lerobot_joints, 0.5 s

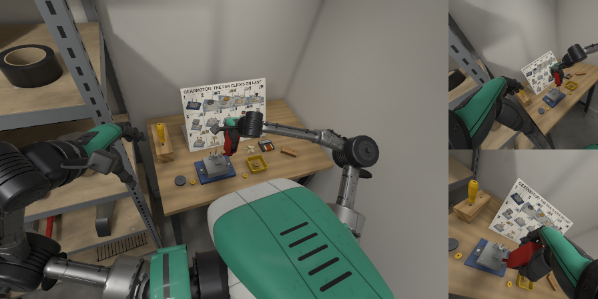R joints 128 34 -89 110 81 -87 75, 485 -27 240, 3 1 -100, 100 3 3, 35, tips 3 21 123, 21 68 125, 5 73 126, -12 75 122, -27 68 109. L joints 120 71 -28 112 114 -110 52, 275 253 458, 14 -37 -92, -96 17 -21, 90, tips 15 6 125, 21 -99 125, 4 -100 125, -12 -100 122, -28 -99 105. Torso joints 213. Base. Camera -24 163 850, 60 -21 -77, -20 -97 11
{"right_j1.pos": 128.2, "right_j2.pos": 33.6, "right_j3.pos": -89.0, "right_j4.pos": 109.5, "right_j5.pos": 81.1, "right_j6.pos": -87.1, "right_j7.pos": 75.1, "right_grip.pos": 36, "right_thumb_x.pos": 3.0, "right_thumb_y.pos": 20.6, "right_thumb_z.pos": 122.7, "right_index_x.pos": 21.1, "right_index_y.pos": 68.0, "right_index_z.pos": 125.0, "right_middle_x.pos": 5.3, "right_middle_y.pos": 72.8, "right_middle_z.pos": 125.7, "right_ring_x.pos": -12.0, "right_ring_y.pos": 75.4, "right_ring_z.pos": 121.5, "right_little_x.pos": -27.5, "right_little_y.pos": 67.5, "right_little_z.pos": 109.0, "left_j1.pos": 119.9, "left_j2.pos": 71.1, "left_j3.pos": -28.0, "left_j4.pos": 111.8, "left_j5.pos": 114.5, "left_j6.pos": -110.2, "left_j7.pos": 52.2, "left_grip.pos": 94, "left_thumb_x.pos": 15.1, "left_thumb_y.pos": 5.6, "left_thumb_z.pos": 124.8, "left_index_x.pos": 20.8, "left_index_y.pos": -99.2, "left_index_z.pos": 125.3, "left_middle_x.pos": 4.0, "left_middle_y.pos": -99.6, "left_middle_z.pos": 125.5, "left_ring_x.pos": -12.5, "left_ring_y.pos": -100.1, "left_ring_z.pos": 121.7, "left_little_x.pos": -27.7, "left_little_y.pos": -99.0, "left_little_z.pos": 105.2, "t1.pos": 213.0, "forward.pos": 0.0, "left.pos": 0.0, "turn_left.pos": 0.0}

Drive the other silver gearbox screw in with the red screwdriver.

{"right_j1.pos": 127.1, "right_j2.pos": 33.9, "right_j3.pos": -89.9, "right_j4.pos": 110.5, "right_j5.pos": 80.1, "right_j6.pos": -86.3, "right_j7.pos": 75.9, "right_grip.pos": 21, "right_thumb_x.pos": 19.0, "right_thumb_y.pos": 66.0, "right_thumb_z.pos": 104.4, "right_index_x.pos": 20.1, "right_index_y.pos": 45.8, "right_index_z.pos": 116.9, "right_middle_x.pos": 4.3, "right_middle_y.pos": 58.8, "right_middle_z.pos": 120.7, "right_ring_x.pos": -11.3, "right_ring_y.pos": 69.9, "right_ring_z.pos": 120.7, "right_little_x.pos": -27.4, "right_little_y.pos": 67.4, "right_little_z.pos": 109.0, "left_j1.pos": 119.9, "left_j2.pos": 70.8, "left_j3.pos": -28.2, "left_j4.pos": 111.6, "left_j5.pos": 114.2, "left_j6.pos": -110.2, "left_j7.pos": 52.1, "left_grip.pos": 94, "left_thumb_x.pos": 15.1, "left_thumb_y.pos": 5.5, "left_thumb_z.pos": 124.8, "left_index_x.pos": 20.8, "left_index_y.pos": -99.2, "left_index_z.pos": 125.3, "left_middle_x.pos": 3.9, "left_middle_y.pos": -100.4, "left_middle_z.pos": 125.1, "left_ring_x.pos": -12.5, "left_ring_y.pos": -99.5, "left_ring_z.pos": 121.8, "left_little_x.pos": -27.9, "left_little_y.pos": -99.7, "left_little_z.pos": 105.1, "t1.pos": 212.2, "forward.pos": -0.1, "left.pos": 0.0, "turn_left.pos": 0.0}
